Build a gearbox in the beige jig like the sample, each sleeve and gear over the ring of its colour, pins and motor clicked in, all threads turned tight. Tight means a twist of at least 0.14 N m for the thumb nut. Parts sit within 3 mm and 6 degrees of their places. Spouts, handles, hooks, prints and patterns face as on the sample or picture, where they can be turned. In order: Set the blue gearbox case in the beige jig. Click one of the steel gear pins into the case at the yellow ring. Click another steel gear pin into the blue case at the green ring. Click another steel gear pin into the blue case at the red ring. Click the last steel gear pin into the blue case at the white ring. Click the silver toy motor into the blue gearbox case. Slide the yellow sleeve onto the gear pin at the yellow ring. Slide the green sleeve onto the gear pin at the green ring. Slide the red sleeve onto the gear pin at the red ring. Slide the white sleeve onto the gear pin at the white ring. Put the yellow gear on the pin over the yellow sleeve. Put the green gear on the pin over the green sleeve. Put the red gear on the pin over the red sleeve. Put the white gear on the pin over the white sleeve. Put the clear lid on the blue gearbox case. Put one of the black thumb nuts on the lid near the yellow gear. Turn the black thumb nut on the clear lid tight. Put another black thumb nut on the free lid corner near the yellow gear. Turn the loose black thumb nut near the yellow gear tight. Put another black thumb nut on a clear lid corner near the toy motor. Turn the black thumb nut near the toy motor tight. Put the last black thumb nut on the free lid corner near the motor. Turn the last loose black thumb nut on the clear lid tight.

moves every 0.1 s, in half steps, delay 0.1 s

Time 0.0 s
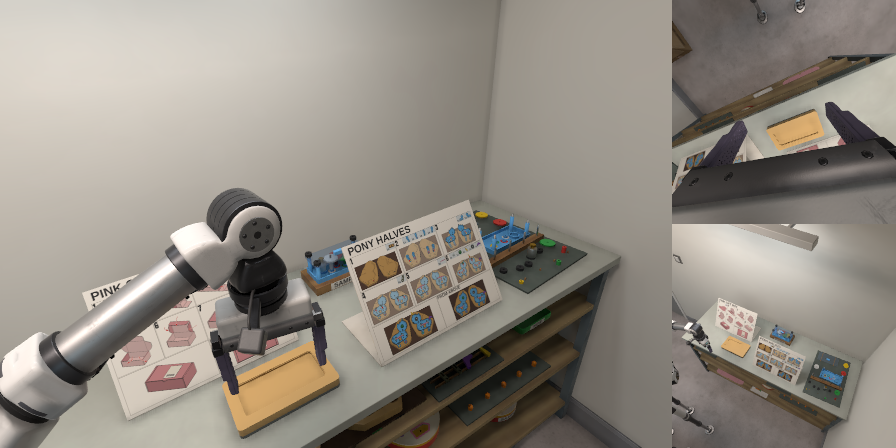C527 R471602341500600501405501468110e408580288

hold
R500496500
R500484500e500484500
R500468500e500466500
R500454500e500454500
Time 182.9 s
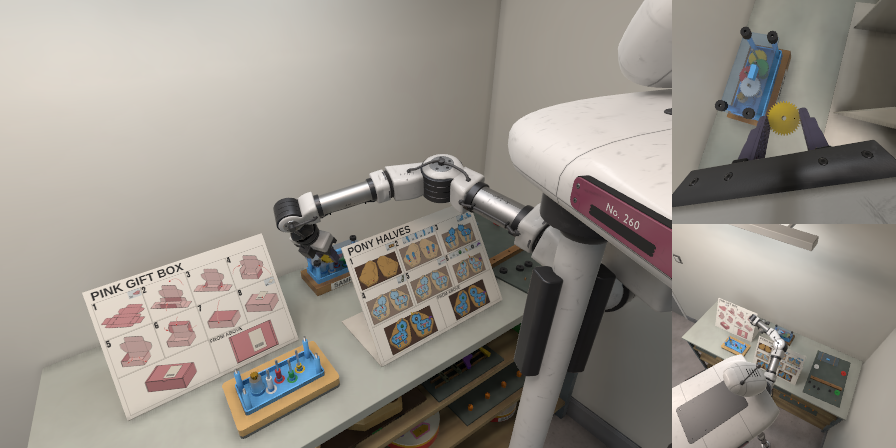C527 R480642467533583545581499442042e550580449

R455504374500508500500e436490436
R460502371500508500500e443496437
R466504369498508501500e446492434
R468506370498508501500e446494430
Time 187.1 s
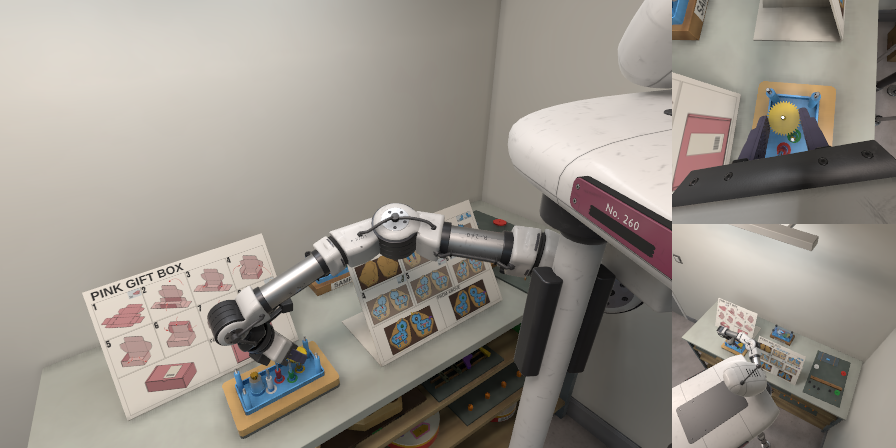C527 R463665407539583540573499432042e522592413

R500524500
R500516500498500501500
R500510500
hold
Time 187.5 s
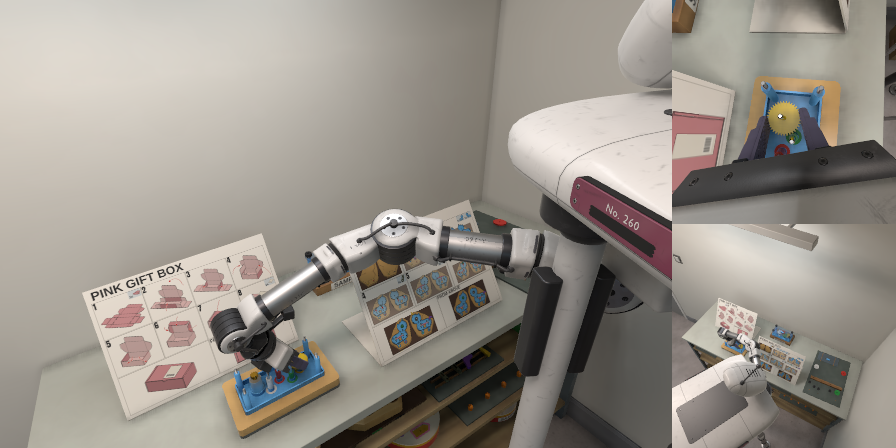C527 R463669407539583540573499432042e522594413

hold
R500504500500500500512
hold
hold
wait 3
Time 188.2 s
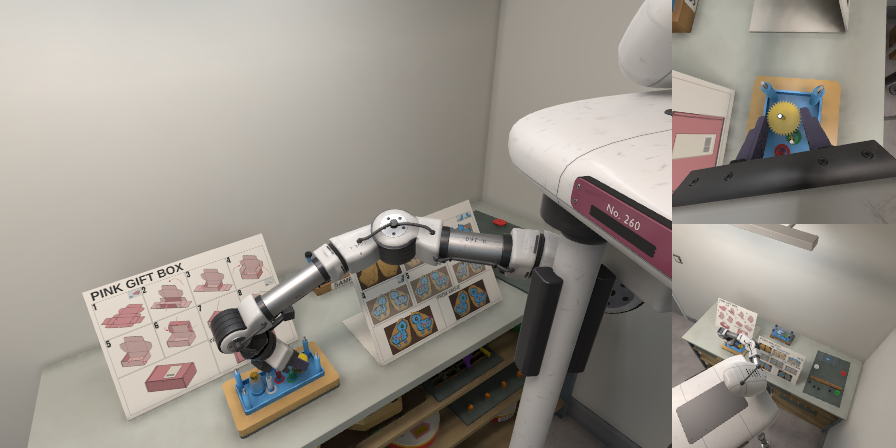C527 R463669407539583540573499432054e522594412

R500486500
R500464500
R507434501500498500504
R518406506498496501500
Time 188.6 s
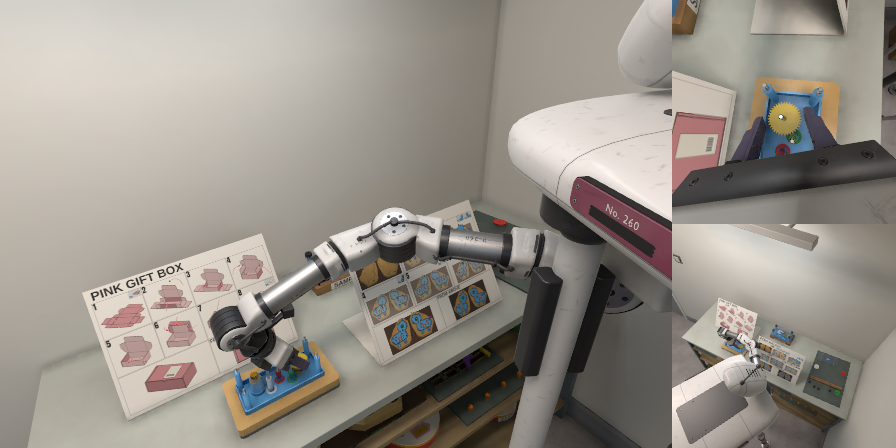C527 R464665407539583540573499432058e523590414

R544400516497492503500
R575412529495488504500
R599428538493486505500
R611438540493484505500
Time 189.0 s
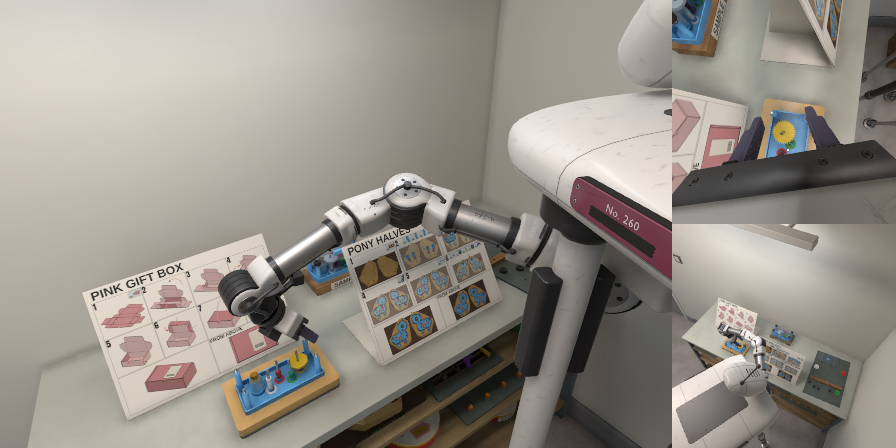C527 R475646411534585540578499437058e536572429

R615446540493484503500
R617450539493484503500e614444579
R618454541491486504500e620470581
R618460543491486504500e626500585
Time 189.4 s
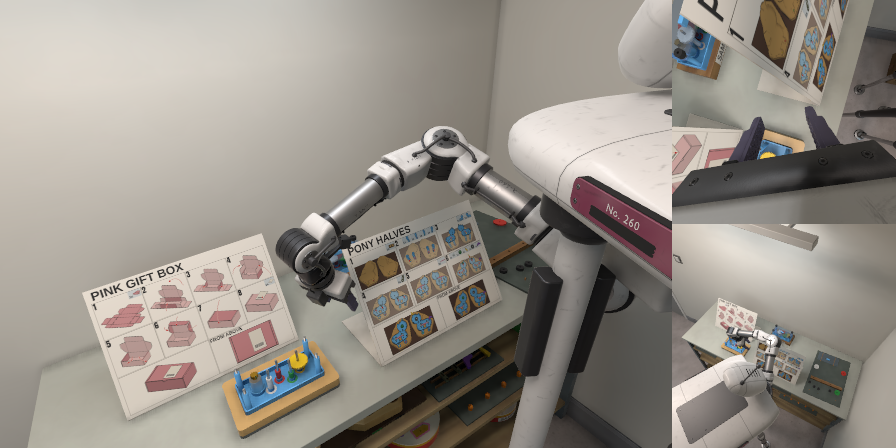C527 R498634419525588540585500447058e560559446

R619466545492484501500e631508577
R619472549492484501500e641500559
R621478548493484503500e652496546
R623484549493484503500e660506534
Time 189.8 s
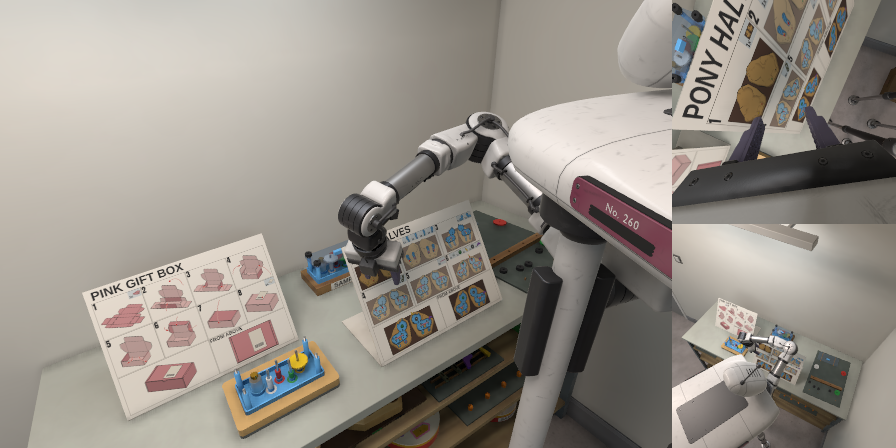C527 R523627428518591537590500457058e589560459

R622492550492484501500
R621500553489486500500
R621508555490486502500
R620514557492484501500e683546474
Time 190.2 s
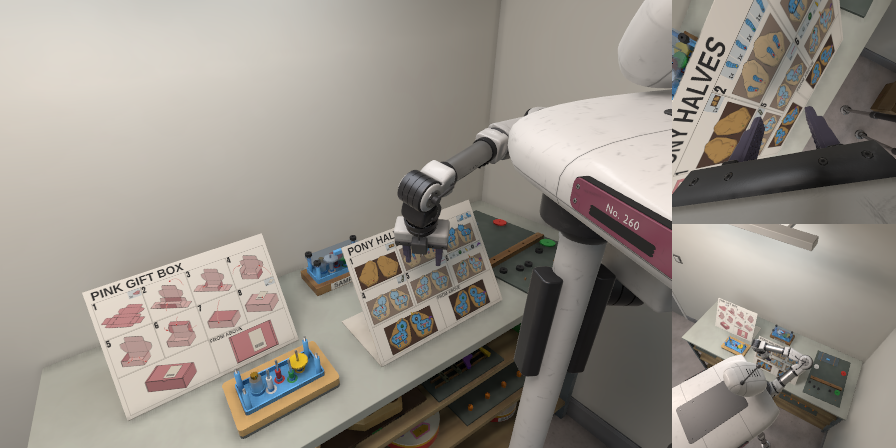C527 R548626439512594533595500467058e625565462

R617518559492484501500
R614520562492484501500
R611524566492486501500e655568421
R608526569491484499500e638544402
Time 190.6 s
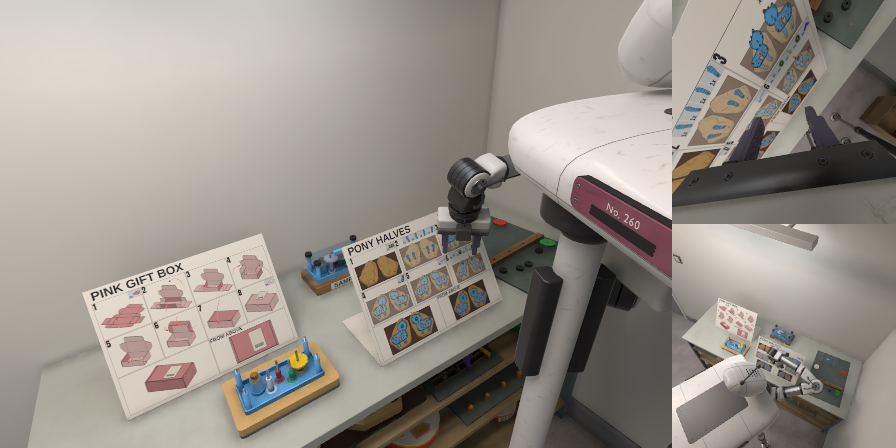C527 R572630451506596528598500479058e661579449

R607526572491484499500e615538397
R606528574491484499500e592552406
R604530575491484499500
R603532578491484499500
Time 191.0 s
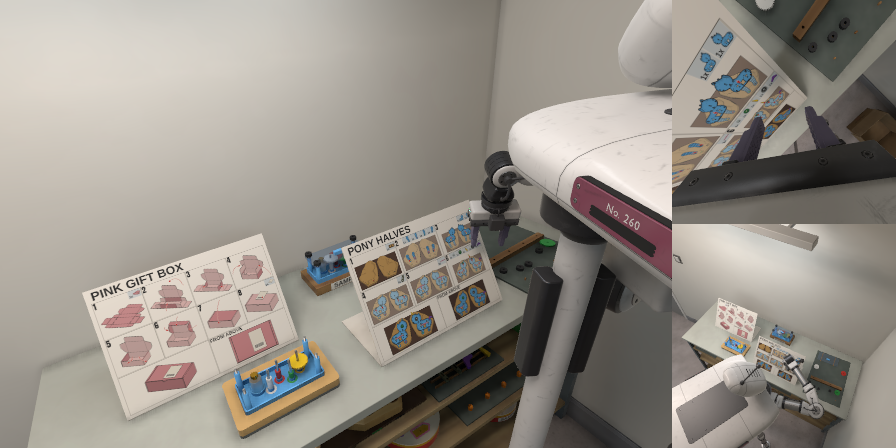C527 R594635466502598522600500490058e682589430

R601532579493484499500
R599532579493484499500
R598532582491484499500
R598534582491484499500
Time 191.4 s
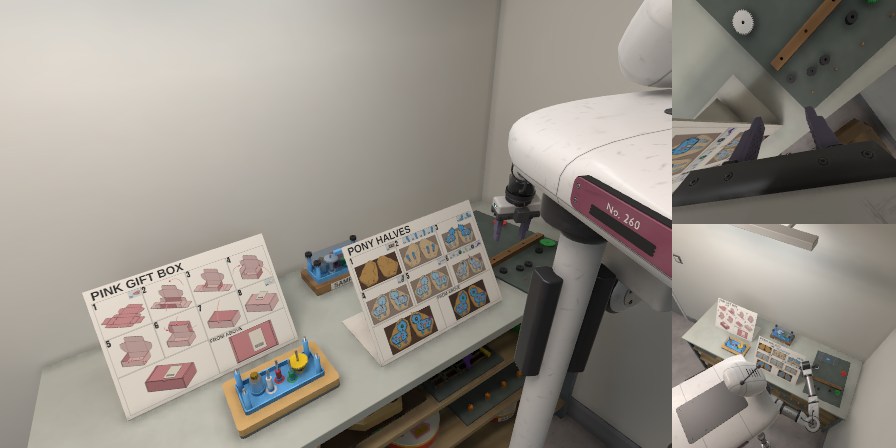C527 R615642483499599516600501502058e688597420

R596534583491484499500
R596536583492484497500e496522511
R595536585492484497500e490520522
R594540584492484497500e485516530
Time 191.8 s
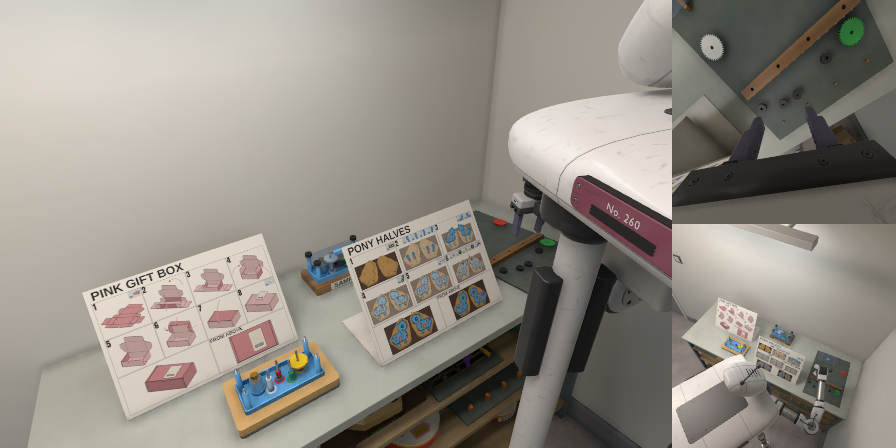C527 R636650499498600509599501513058e688601421

R594540584492484497500e480510539
R594544582492482497500e473510549
R588546578492484497500e467514555
R577552569492486497500
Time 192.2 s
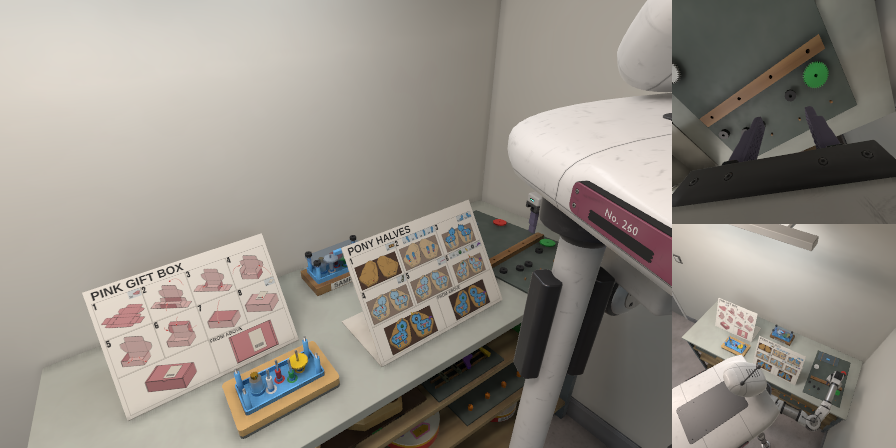C527 R656659516498600502597501525058e683604429

R555554553495488498500
R526548530
R506534513
R497516503
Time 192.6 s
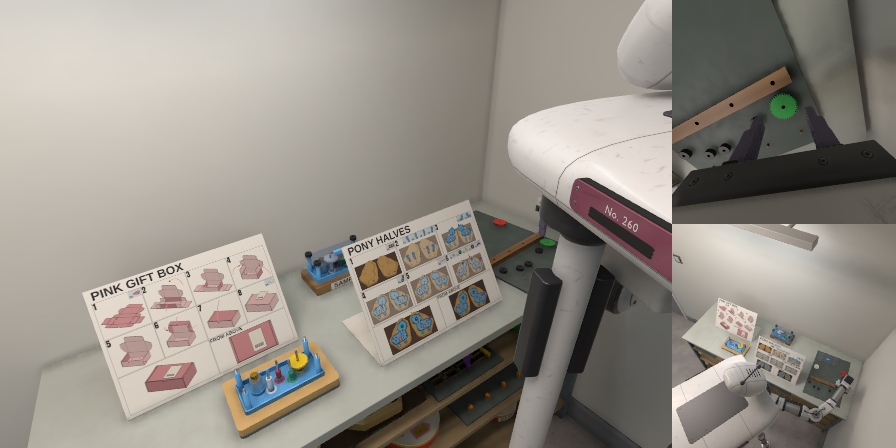C527 R666670524499600499595502531058e678608435

hold
hold
hold
hold
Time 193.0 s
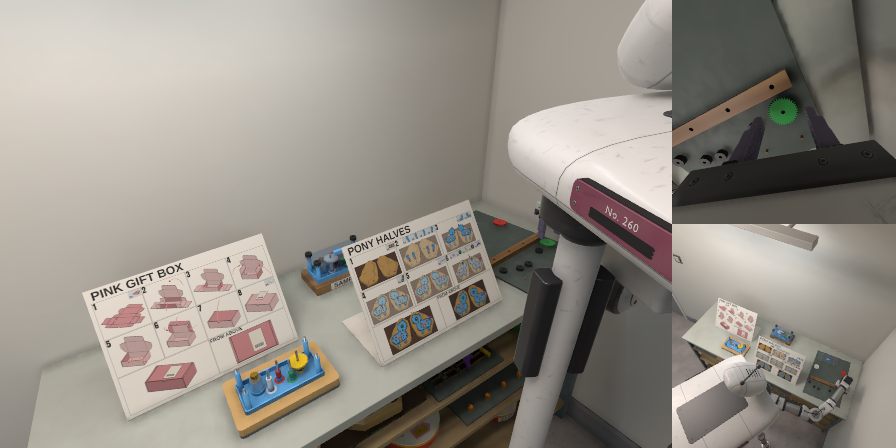C527 R666671525499600499595501531058e678608435

hold
hold
R498500501
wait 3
R499518498
R498534494
R498538494
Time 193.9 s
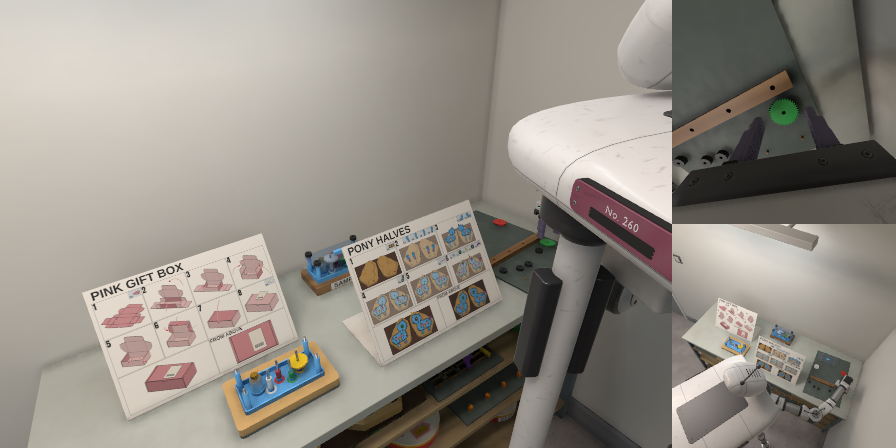C527 R666673524499600499595501531058e678610435

R499528498
R500516500
hold
hold
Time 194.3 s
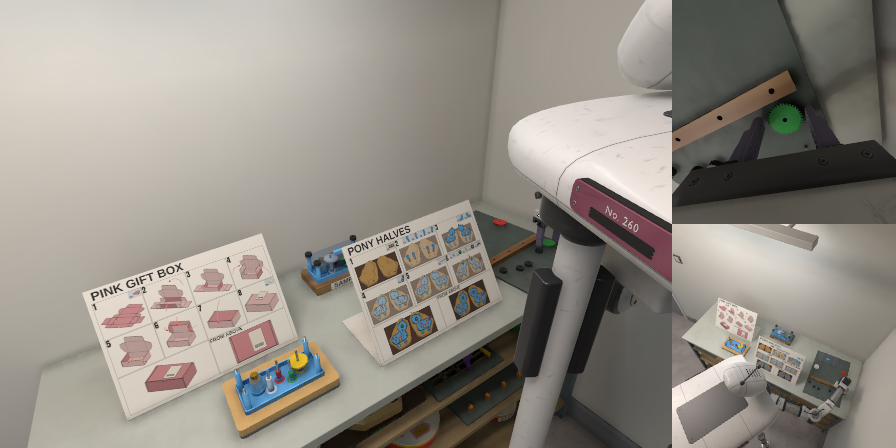C527 R665678524499600499595501531058e678612435

R500500500500498500460
R500500500500498500460
R500500500500500500460
hold
